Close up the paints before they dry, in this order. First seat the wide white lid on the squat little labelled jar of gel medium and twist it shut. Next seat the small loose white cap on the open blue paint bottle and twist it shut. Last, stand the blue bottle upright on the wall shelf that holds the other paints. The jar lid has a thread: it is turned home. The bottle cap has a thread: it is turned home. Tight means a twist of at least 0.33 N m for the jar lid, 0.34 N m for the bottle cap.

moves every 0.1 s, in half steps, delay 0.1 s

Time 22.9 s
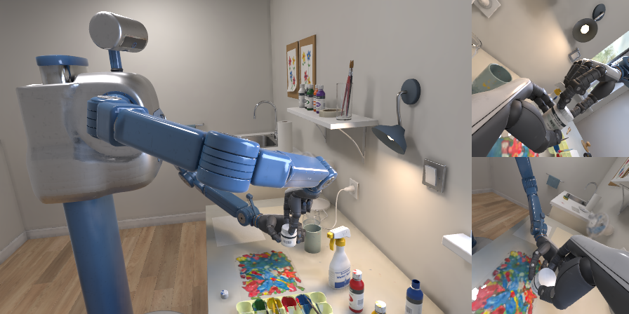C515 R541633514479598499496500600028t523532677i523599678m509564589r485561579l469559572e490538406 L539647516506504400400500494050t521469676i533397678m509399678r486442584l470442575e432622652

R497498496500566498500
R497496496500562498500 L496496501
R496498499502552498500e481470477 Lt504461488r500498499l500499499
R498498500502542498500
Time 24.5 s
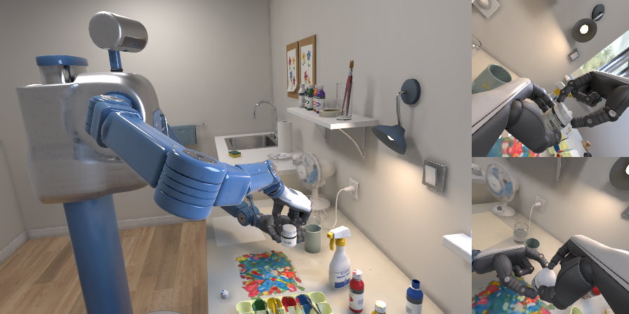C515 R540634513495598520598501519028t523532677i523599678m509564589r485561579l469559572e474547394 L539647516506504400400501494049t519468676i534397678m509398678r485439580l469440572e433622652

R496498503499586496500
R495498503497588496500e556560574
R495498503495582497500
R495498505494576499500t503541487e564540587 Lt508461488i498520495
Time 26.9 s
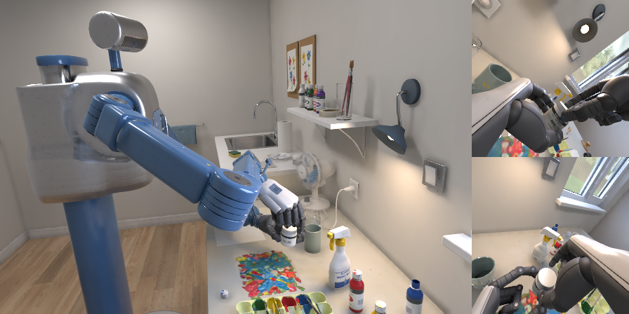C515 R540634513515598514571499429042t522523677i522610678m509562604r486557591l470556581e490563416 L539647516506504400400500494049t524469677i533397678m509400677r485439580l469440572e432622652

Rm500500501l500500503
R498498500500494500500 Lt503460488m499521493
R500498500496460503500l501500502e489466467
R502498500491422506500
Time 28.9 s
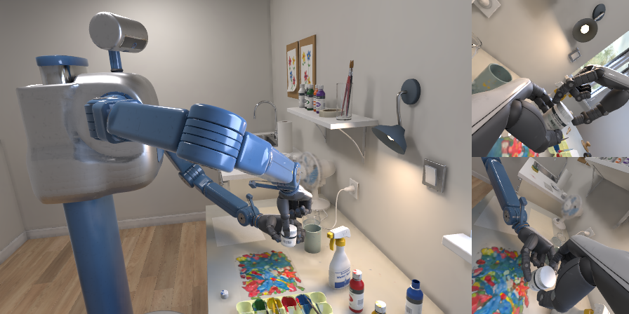C515 R540635513500600498530502595042t522523677i522609678m509562605r486557594l470556585e485525400 L539647516506504400400500494049t523469677i533397678m508400678r485439580l469440572e432622652

R496500503498450502500e504568511 Lt502460488
R496500503501444504500e506580517
R497500505500444502500e513568526
R497498505500462502500
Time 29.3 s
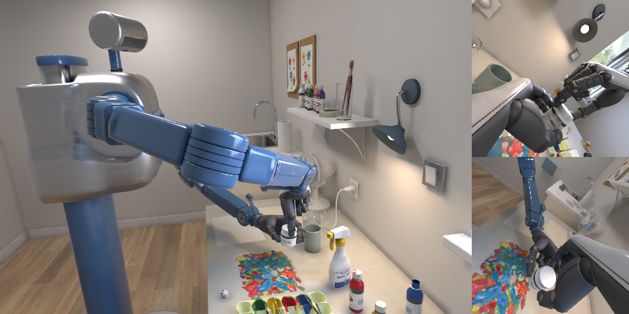C515 R540635513500600499493501600042t522523677i522609678m509562605r486557594l470556585e486538402 L539647516506504400400500494049t522469677i533397678m508399678r485439580l469440572e432622652

hold
hold
hold
R498500500502502508500t500504500i500497500
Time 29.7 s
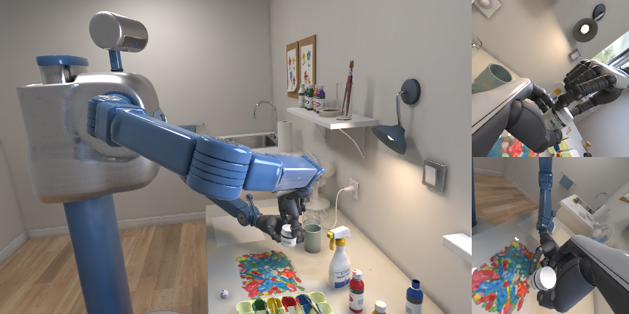C515 R540635513500600499481501598042t522523677i522609678m509562605r486557594l470556585e487540403 L539647516506504400400500494049t522469677i533397678m508399678r485439580l469440572e432622652

R498500500503502514500t500506500i500495500
R498500500503500516500
R498500500502500512500t500505500i500495500
R496500501502500508500t500504500i500496500
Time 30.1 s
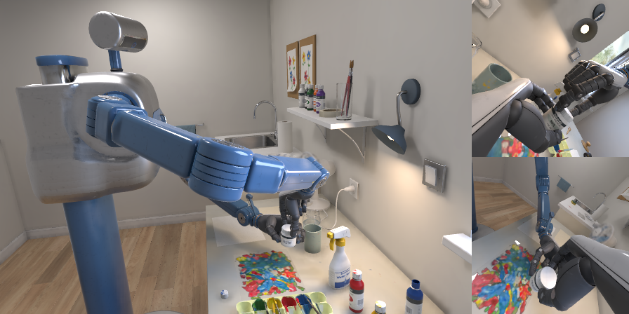C515 R540635513491600501482498598034t522528677i522605678m509562605r486557594l470556585e488542405 L539647516506504400400500494049t522469677i533397678m508399678r485439580l469440572e432622652

Rt500504500i500496500
Rt500499500i499500500
Rt501514497i501486497m500500498r500500498l500500498
Rt502529492i503471492m500499495r500500496l501500496
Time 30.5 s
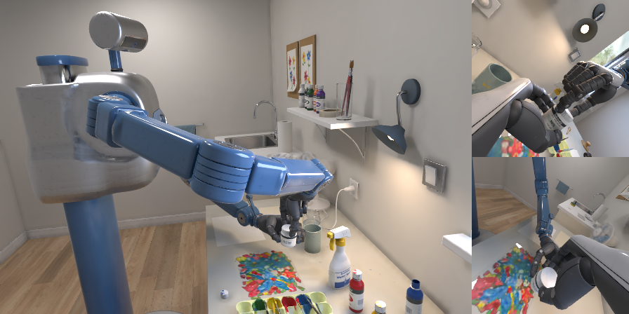C515 R539635513489599501482497598031t521530677i521603678m509562605r486557594l470556585e488542405 L539647516506504400400500494049t522469677i533397678m508399678r485439580l469440572e432622652

Rt504540487i506461487r500500496
Rt503539488m500500495r500500496l501501496
Rt503539488i505460487m500500495r500500496l501501496
R498496502500504500500r500500496
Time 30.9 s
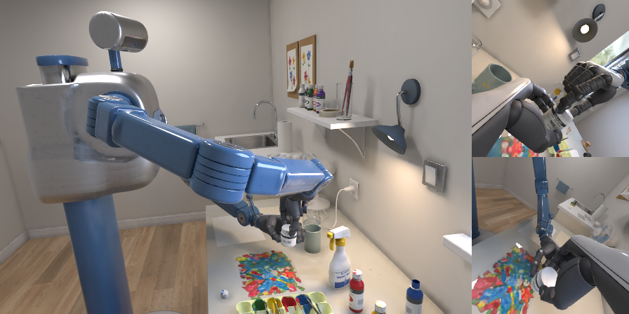C515 R540635513489599501482497598026t522534676i523601678m509561599r486557589l470556579e488542405 L539647516506504400400500494049t522469677i533397678m508399678r485439580l469440572e432622652

R498498502498526500500m500500496r500501496l500501497
R498498500494548499500m500500496r500501496l500501497
R498496500494560499500
R498496500494560499500i507461487m500501496r499501496l500501497e483472477
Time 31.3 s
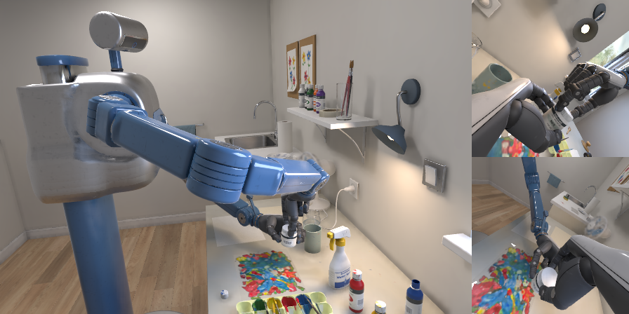C515 R539635513489599501504500600027t522533676i520600677m509561594r486558583l470558575e484540401 L539647516506504400400500494049t522469677i533397678m508399678r485439580l469440572e433622652

R498498500496554499500
R498498500496550499500
R496498501496548499500m500502498r500502499l500501499e490498492
R496498503494548499500e486518491
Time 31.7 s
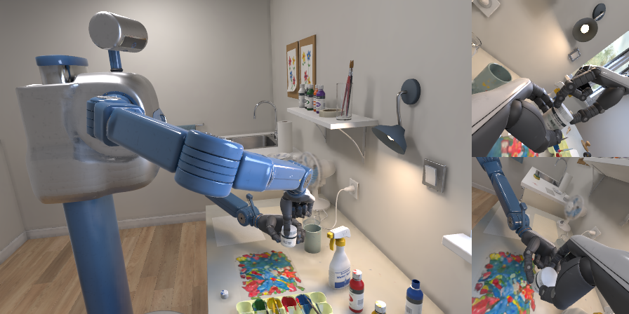C515 R539635513488599502541503591027t521533676i523601678m509562590r486558580l469559573e481535397 L539647516506504400400500494049t522469677i533397678m508399678r485439580l469440572e433622652

R496498503494550499500
R496498501494552501500r499502499
R496498501494552501500
R496498503492558500500
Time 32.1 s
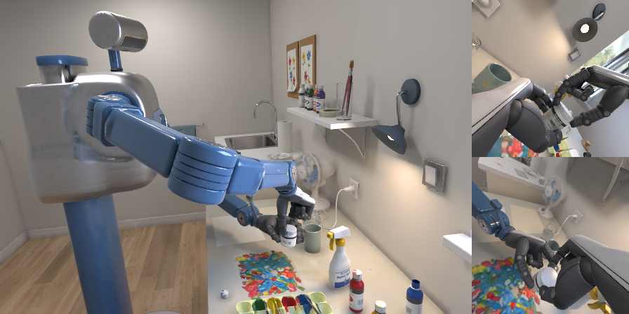C515 R539635513488599503570507571028t521533676i523601678m509564589r486561580l469560572e479540396 L539647516506504400400500494049t522469677i533397678m508399678r485439580l469440572e433622652

R496498503492558500500
R496496503492546500500
R496498503494534501500
R496498503494528501500
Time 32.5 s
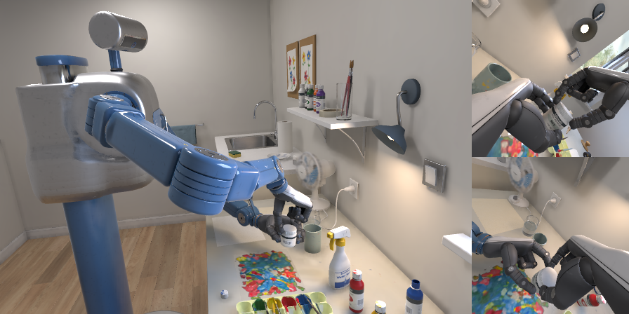C515 R540635514489599503591509541028t521533676i523601678m509564589r485561579l469560572e480545398 L539647516506503400400500494049t522469677i533397678m508400678r485439580l469440572e433622652

R496498501494526501500
R496498503494524501500t505539488
R496498503496526501500
R496498503496526501500
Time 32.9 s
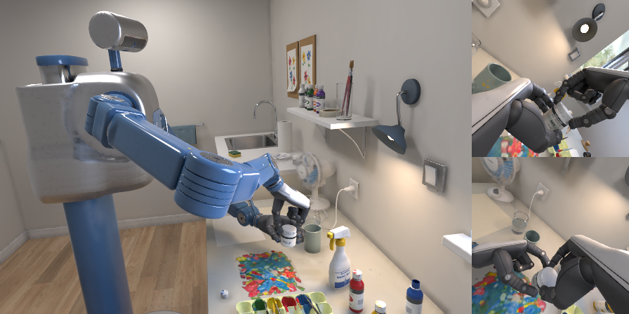C515 R540635514489599503597510523028t520533676i523601678m509564589r485561579l469560572e482548401 L539647516506504400400500494049t522469677i533397678m508400678r485439580l469440572e433621652

R496498501494526501500e521508522
R496498501494526501500t508539488
R496496503496528501500
R496496503496528503500
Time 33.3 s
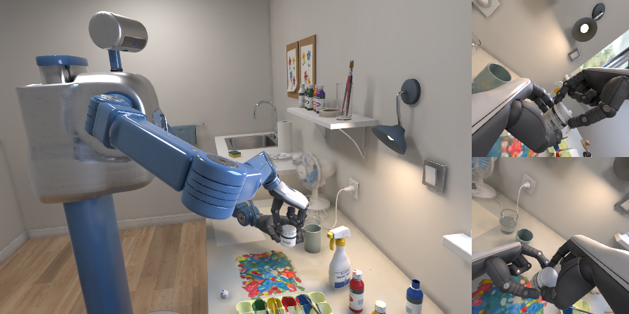C515 R540636514490599503599510505028t518534676i524601678m509564589r485561579l469560572e484550404 L539647516505504400400500495049t522469677i533397678m508399678r485439580l469440572e433621652

R496498503495524503500t510539488
R496498501494518501500
R496498501496514501500t512539488
R496496501498512502500
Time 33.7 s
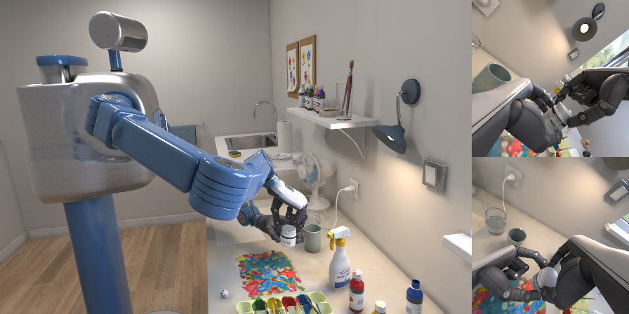C515 R540636514490599503599511490027t517534676i524601678m509564589r485561579l469560572e487552407 L539647516505504400400500495049t522469677i533397678m508399678r485439580l469440572e434621653

R496496501498510502500e513498514
R498498500500498500500t514539488i503461487 L498498500500500500500
hold
Lt502461488
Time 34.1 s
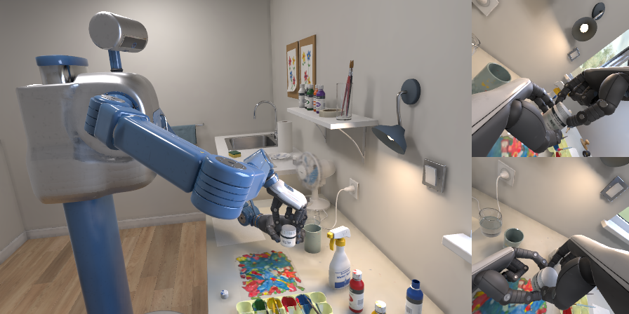C515 R540636514490599503599510489028t519533676i523601678m509564589r485561579l469560572e487552407 L539647516504504400400500496049t522469677i533397678m508399678r485439580l469440572e435620653

R496496503
hold
L498496502t501470492i499515497m500517494
Lt500490498i500505499m500506498
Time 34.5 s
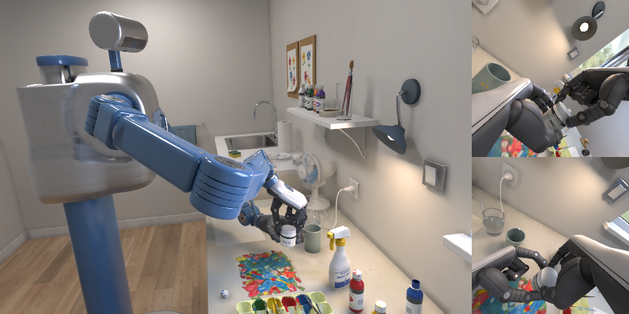C515 R540636514490599503599511490028t519533676i523601678m509564589r485561579l469560572e487552407 L539647516504503400400500496049t522469676i533397678m508399678r485439580l469440572e435620654

Lt500501500i500499500m499500500
Lm500499500
Li500499500m500499500
Lt500499500i500499500m500498500
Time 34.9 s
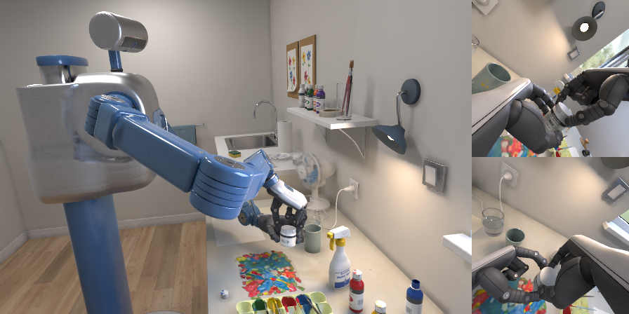C515 R540636514490599503599511489028t528534677i521601677m509564589r485561579l469560572e487552407 L539647516504504400400500496054t522472677i534396678m508398678r485439580l469440572e434621653

Lt500501500i500497500m500497500
Rt501539488i505462488 Lt500506500i500494500m500494500r500502503l501502503
Lt500509500i500491500m500491500r501504505l500501505
Rt498538487 Lt500508500i500492500m500491500r500503509l501503508
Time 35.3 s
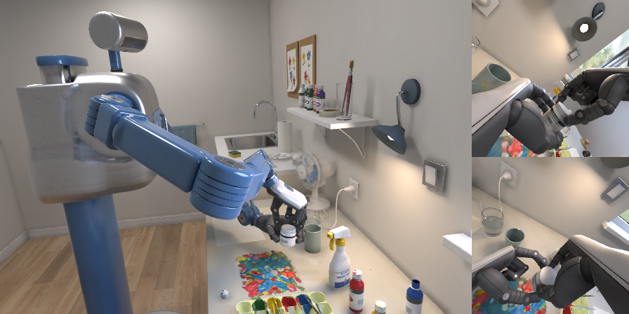C515 R540636514490599503599511488027t530534677i520601677m509564589r485561579l469560572e487552407 L539647516505504400400500495062t521476677i534391678m508393678r485440581l469442574e434621653

Lt500504500r500501506
Li500499500r500500504l500500504
Rt497537487i507461487 Lt500499500i500501500r500500503l501500502
Lt500499500r500500503l501500502
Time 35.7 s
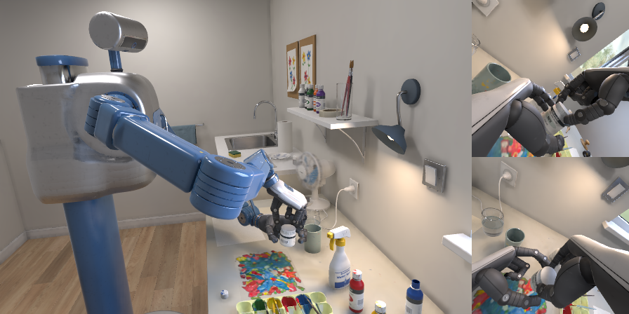C515 R540636514489599503599511488027t529535676i520601678m509564589r485561579l469560572e487552407 L539647516505504400400500495075t521482677i534385678m509386678r486443589l469443581e434621653

Li500501500r500500503l501500502
Rt498537488 Lr500500503l500500502
L497498505l500501502
L496498519
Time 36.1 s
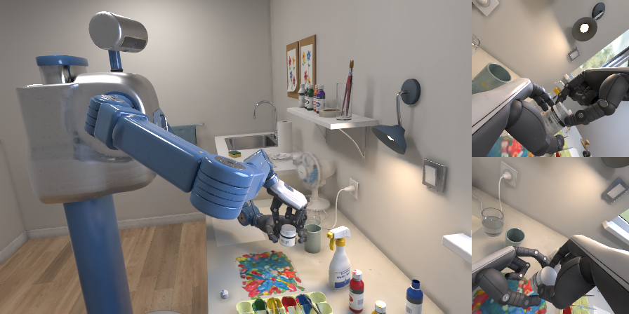C515 R540636514489599503599511488027t525534676i522601678m509564589r485561579l469560572e487552407 L539647516505504400400500495074t521481677i534386678m509386678r486443593l469444584e434621653

R500494502 L496496540
R512482500 L497494564l501500500
R528472498500500498500 L495496576
R564472505497498495500 L495496568
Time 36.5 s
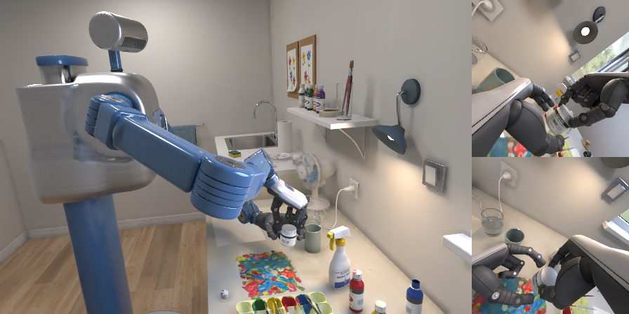C515 R542634513490599503599511488027t524534676i522601678m509564589r485561579l469560572e488550407 L539647525505504400400500495074t521481677i534386678m509386678r486443594l470444585e433617662

R595478518496494493500 L496496550
R618484529496490491500 L497496525
R624490530496490489500e544496556
R626496528498490488500e542496559 L498498498
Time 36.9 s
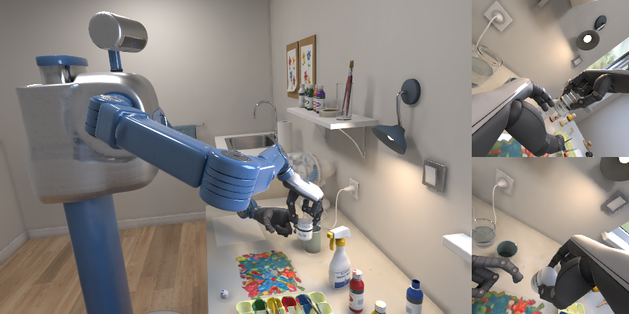C515 R562630517493600500600507493027t524534676i522601678m509564589r485561579l469560572e495550416 L538647534505504400400500495074t521481677i534386678m509386678r486443594l470444585e432614667

R626498520497492486500e538498556
R623510502498494490500e531504551
R616524481e523510542
R607540454t500537488i505460486e512516528
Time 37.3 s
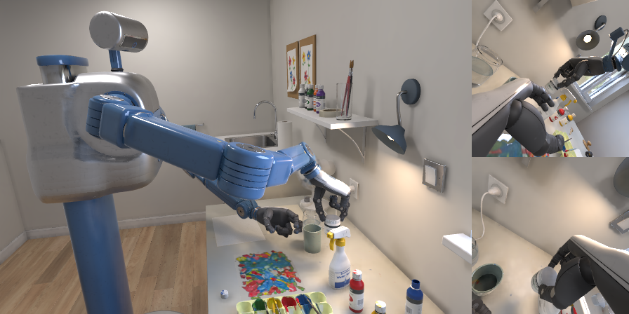C515 R588632519498600498600502498027t524534676i522601678m509564589r485561579l469560572e502549427 L538647534505504400400500495074t521481677i534386678m509386678r486443594l470444585e432614667

R595556436503500493500e504524518
R583566424
R576570421503498495500
R572574422
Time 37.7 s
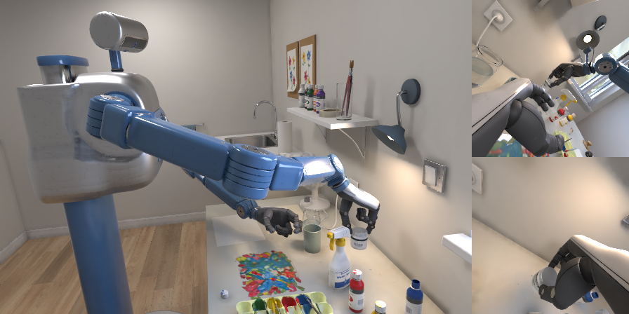C515 R608644507498600499600502499027t522534676i521601678m509564589r485561579l469560572e502553430 L538647534505504400400500495074t521481677i534386678m509386678r486443594l470444585e432614667

R567576425
R545572448e506536538
R524562469e505532536
R508544488e504526530
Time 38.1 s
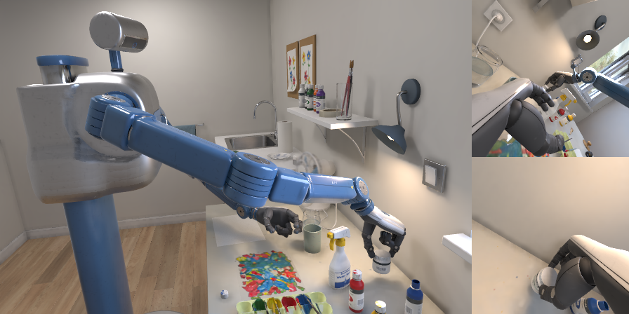C515 R620660494498600500600502500027t522534676i521601678m509564589r485561579l469560572e503559436 L538647533505504400400500495074t521481677i534386678m509386678r486443594l470444585e432614667

R499530496 L496496503
R496520501
R496518501
R496510503
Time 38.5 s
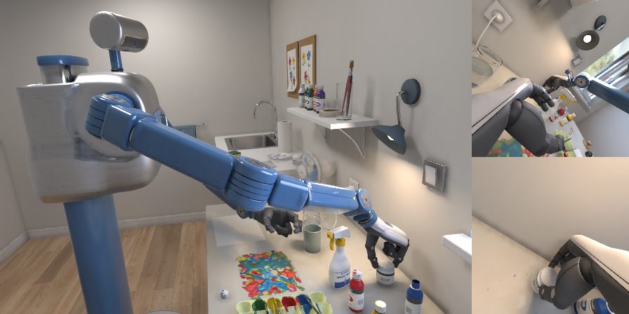C515 R621666493499600500600501500027t522534676i521601678m509564589r485561579l469560572e503563438 L538647534505504400400500495074t521481677i534386678m509386678r486443594l470444585e432614667

R496500503500500498500
L498498500
R498496500
hold
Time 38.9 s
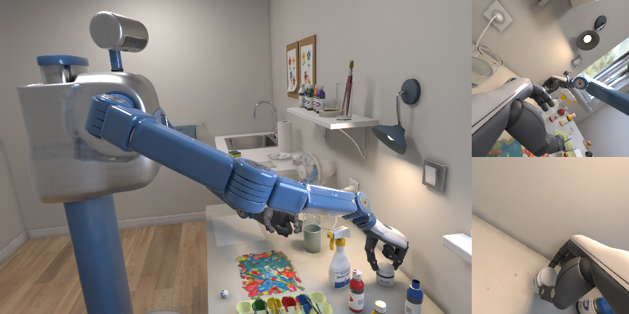C515 R621668493500600500600500500027t522534676i521601678m509564589r485561579l469560572e502563438 L538647534505504400400500495074t521481677i534386678m509386678r486443594l470444585e432614667

Rt500537488i506459486
hold
hold
R496500503
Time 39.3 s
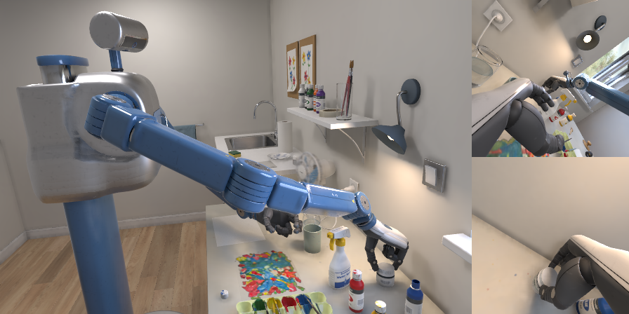C515 R621668493500600500600500500027t520534676i520601678m509564589r485561579l469560572e503563438 L538647534505504400400500495074t521481677i534386678m509386678r486443594l470444585e432614667

R496502503
R497504505500498500500
R496496501500500500500
hold
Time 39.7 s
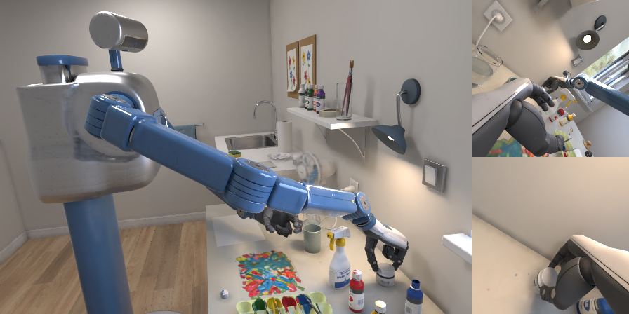C515 R621668493500600500600500500027t519534676i520601678m509564589r485561579l469560572e503563438 L538647534505504400400500495074t521481677i534386678m509386678r486443594l470444585e432614667

R498496498
hold
hold
hold
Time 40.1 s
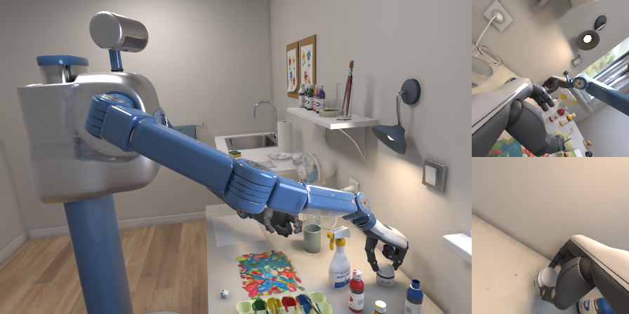C515 R621668493500600500600500500027t519534676i520601678m509564589r485561579l469560572e502563438 L538647534505504400400500495074t521481677i534386678m509386678r486443594l470444585e432614667

R498498500500498500500t502525494i505473493
Rt500506499i501493499
Rt500499500i500501500
R496498501
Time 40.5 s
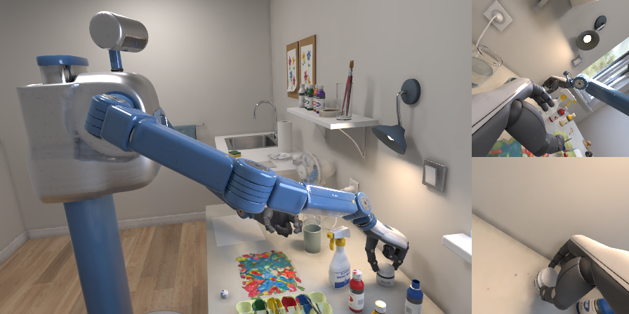C515 R621668493500600500600500500029t519532676i521602678m509564589r485561579l469560572e503563438 L538647534505504400400500495074t521481677i534386678m509386678r486443594l470444585e432614667

hold
Rt500500499i500501500
Rt500497500i500503500
Rt501491500i500507500m500498506r500498505l501498504
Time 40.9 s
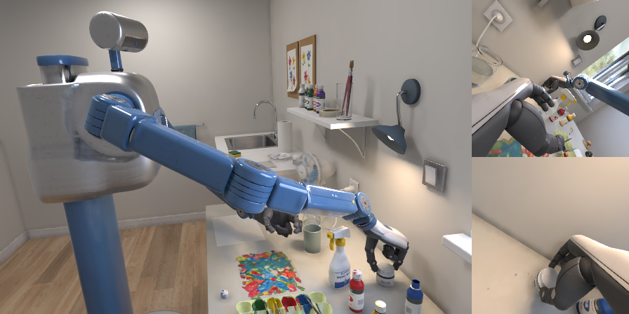C515 R621668493500600500600500500032t519531676i520604678m509564589r485561579l469560572e502563438 L538647534505504400400500495074t521481677i534386678m509386678r486443594l470444585e432614667

Rt502489501i501509500m500497510l500498504
Rt502493500i501505500m500497511r500497509l501497508
Rt501498500i501501500m500500509r500499506l500499505
Rm500501506r500500505l500500504
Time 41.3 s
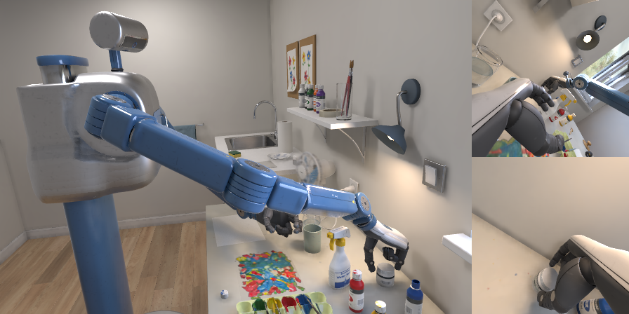C515 R621668493500600500600500500044t521521676i521612678m509561600r486558587l469556579e502563438 L538647534505504400400500495074t521481677i534386678m509386678r486443594l470444585e432614667

Rm500501504r500500503l501500502
Rr500500503l501500502
Rl501500502
Rr500499502l501500502
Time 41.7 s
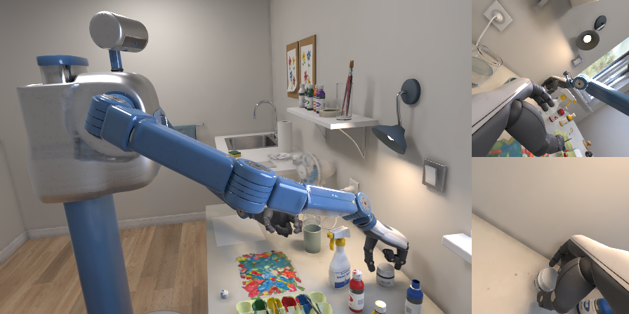C515 R621668493500600500600500500044t521521676i521612678m509562605r486558592l469556582e502563438 L538647534505504400400500495074t521481677i534386678m509386678r486443594l470444585e432614667

R496490501
R496474501r500499501l501499501
R494452499500496500500r500500501
R486432491500484500500
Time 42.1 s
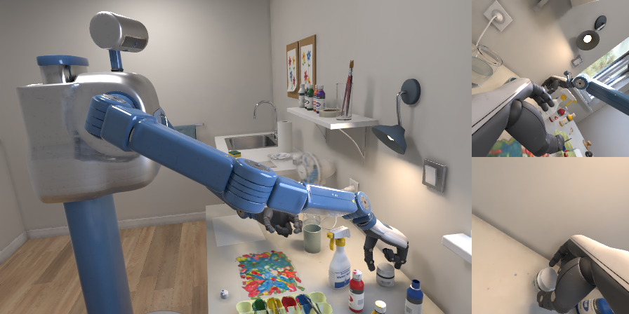C515 R621665493500600500600500501044t521521676i521612678m509562605r486557593l470556584e502561435 L538647534505504400400500495074t521481677i534386678m509386678r486443594l470444585e432614667

R473422479500470500500
R461426467500456502500e478454431
R456438466500450502500e477452435
R463456471502458502500
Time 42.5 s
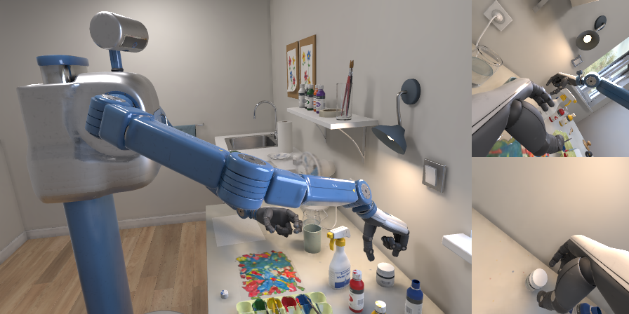C515 R615651488501600499597499524044t521521676i521611678m509562605r486557594l470555584e497552421 L538647534505504400400500495074t521481677i534386678m509386678r486443594l470444585e432614667

R476470482502472502500
R486484493503486504500
hold
hold
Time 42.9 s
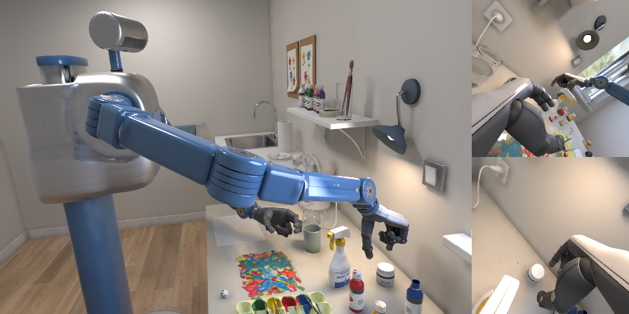C515 R611646485501600500591499541044t521521676i521611678m509562605r486557594l470555584e495549416 L538647534505504400400500495074t521481677i534386678m509386678r486443594l470444585e433614667

hold
hold
R496498501
R496498499
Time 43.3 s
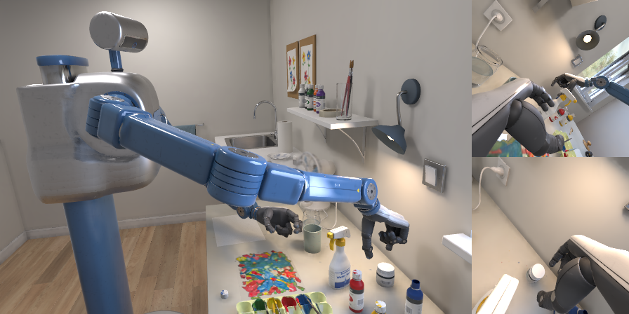C515 R611646485500600500592500540044t521521676i521611678m509562605r486557594l470555584e495549416 L538647533505504400400500495074t521481677i534386678m509386678r486443594l470444585e432614667

hold
hold
hold
hold
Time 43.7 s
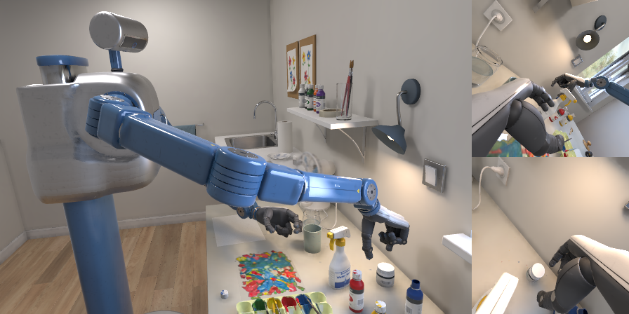C515 R611646485500600500592500540044t521521676i521611678m509562605r486557594l470555584e495549416 L538647533505504400400500495074t521481677i534386678m509386678r486443594l470444585e432614667

Rt500495502i501507502m499500510
Rt500482502i505520502m498508536
Rt500471500i508526501m498544563
Rt500471497i508523498m500577558
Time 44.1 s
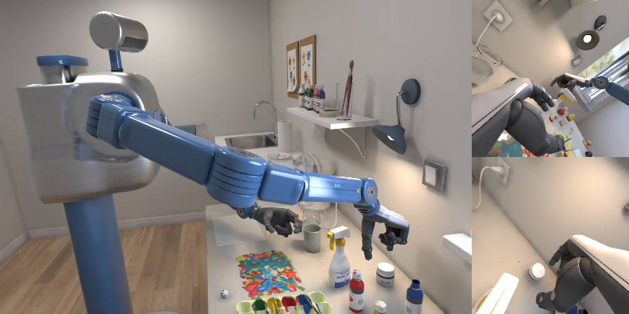C515 R611646485500600500592500540065t521509678i525626680m508565632r486557594l470555584e495549416 L538647534505504400400500495074t521481677i534386678m509386678r486443594l470444585e432614667

Rt500481497i507517497m502569531
Rm502543506
Rm501518500
hold
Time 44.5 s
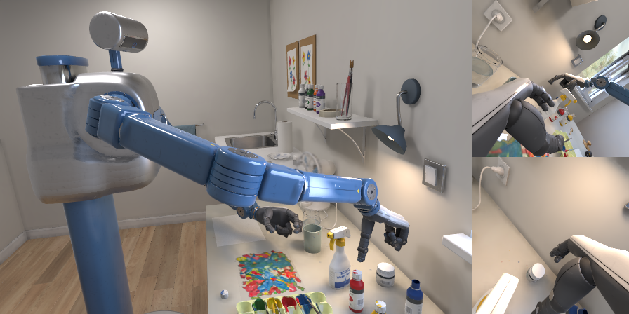C515 R611646485500600500591500540136t521484675i533649677m509644678r486557594l470555584e495549416 L538647534505504400400500495074t521481677i534386678m509386678r486443594l470444585e432614667

hold
R485480497500498500500t500507502i500498501m500497500
R470460492500496500500t500510502i500494501m500493500
R452434483502496500500t500512501i500492501m500490500
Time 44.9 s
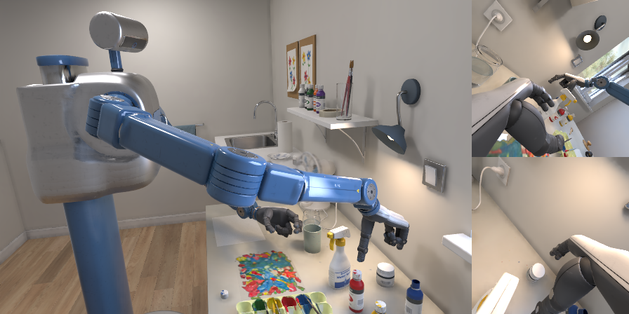C515 R610644484500600500591500541136t521488676i533647678m509647678r486557594l470555584e493548413 L538647534505504400400500495074t521481677i534386678m509386678r486443594l470444585e433614667

R436418478502494502500t500511500i501491500m500489500
R421410473505494503500t500509500i501491500m500489500e452454434
R409414473505494505500t500509500i500490500m500489500
R394428472503496505500t500509500i500490500m500490500
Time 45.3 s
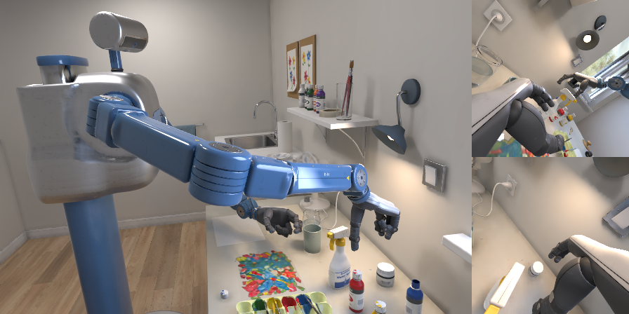C515 R596628479500600502590499544110t521502677i534634678m509633678r486557594l470555584e481539398 L538647533505504400400500495074t521481677i534386678m509386678r486443594l470444585e433614667

R386440472503496505500t500509500i500490500m500490500
R382454471t500509500i500490500m500489500
R378464473t500509500i500489500m500489500e419476443
R373478478501498506500t500508500i500489500m500489500e420476449
